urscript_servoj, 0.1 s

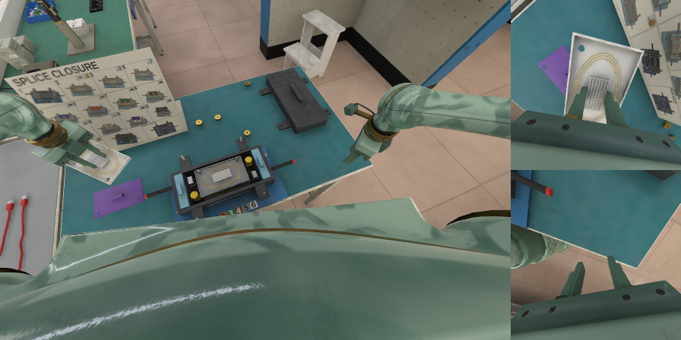R joints 76 76 -98 126 95 -85 28, 332 -333 143, 1 1 -100, 77 -64 0, 42. L joints 52 76 -65 98 104 -89 108, 402 468 138, 1 0 -100, 88 -48 1, 31. Torso joints 402. Base. Camera 104 -6 615, 40 -4 -92, -10 -99 0
servoj([1.3306, 1.3265, -1.7049, 2.2009, 1.6635, -1.4842, 0.4877]) # right
rq_move(157) # right
servoj([0.9088, 1.3289, -1.1307, 1.7019, 1.8198, -1.5581, 1.8927]) # left
rq_move(183) # left
set_torso([0.402])
set_base([0.000, 0.000, 0.0000])

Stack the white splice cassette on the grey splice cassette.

servoj([0.8992, 1.3043, -1.1336, 1.8299, 1.7903, -1.5865, 1.7481]) # left
rq_move(254) # left
set_base([0.000, 0.000, -0.0004])
